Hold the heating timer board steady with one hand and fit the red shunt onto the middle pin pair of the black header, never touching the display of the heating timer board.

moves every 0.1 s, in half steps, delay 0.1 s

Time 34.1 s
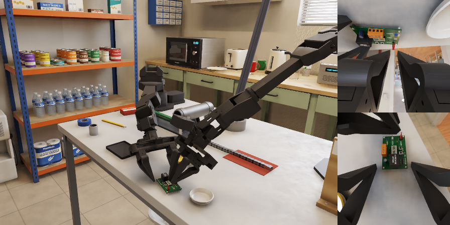C518 R500601411528572436409499459063 L504591398436569467543496410013

R488370530 L558390522
R482350538 L563398522
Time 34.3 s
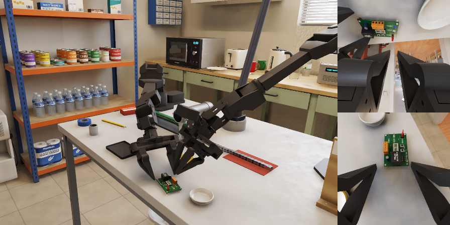C518 R500599413528573438409500458062 L508584400435569467543496410013

R478350549 L559410521
R476360557 L551424519
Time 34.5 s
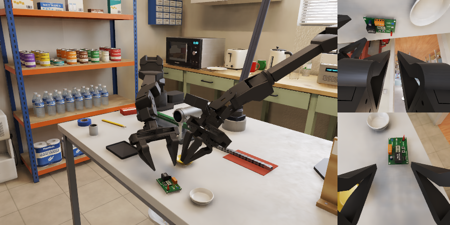C518 R499591417528573438409499458062 L513578401435569467543497410013

R479376557 L537440515
R482392550
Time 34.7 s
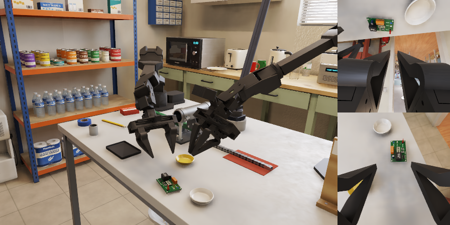C518 R498585422528573437409499458062 L517574402435569467543497410013

R487412536 L510468507
R490428519491502500500
